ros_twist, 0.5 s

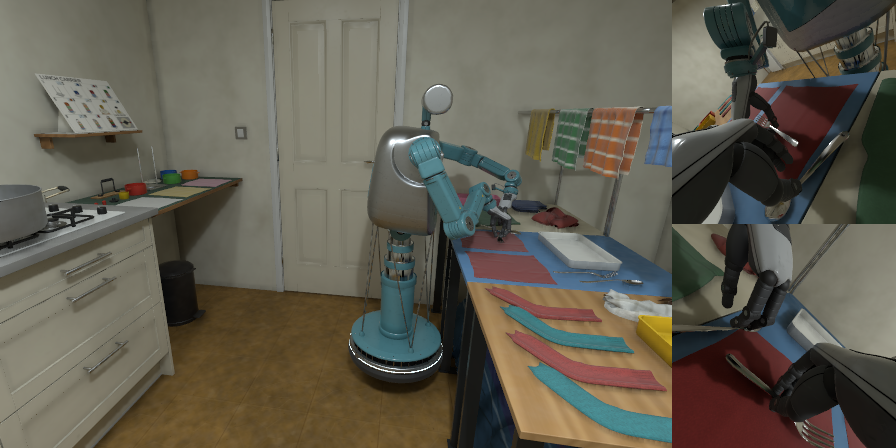R 430 5 806, 0 0 -100, 100 -1 0, 2, tips 14 36 125, 20 53 126, 4 53 125. L 469 136 827, 0 0 -100, 34 94 0, 23, tips 15 -28 124, 21 -65 125, 4 -65 125. Base. Camera 2 -1649 1322, -18 94 -29, 98 18 0

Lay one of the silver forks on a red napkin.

right_twist: {linear: {x: 0.000, y: 0.000, z: -0.020}, angular: {x: 0.00, y: 0.00, z: -0.02}}
right_gripper: {position: 0.000}
right_thumb: {thumb_x: 0.004, thumb_y: 0.004, thumb_z: 0.000}
right_index: {index_x: 0.000, index_y: 0.000, index_z: 0.000}
right_middle: {middle_x: -0.001, middle_y: 0.000, middle_z: 0.002}
left_twist: {linear: {x: 0.000, y: 0.000, z: 0.000}, angular: {x: 0.00, y: 0.00, z: 0.00}}
left_gripper: {position: 0.022}
left_thumb: {thumb_x: 0.000, thumb_y: 0.000, thumb_z: 0.000}
left_index: {index_x: 0.000, index_y: 0.000, index_z: 0.000}
left_middle: {middle_x: 0.000, middle_y: 0.000, middle_z: 0.000}
cmd_vel: {linear: {x: 0.000, y: 0.000}, angular: {z: 0.000}}
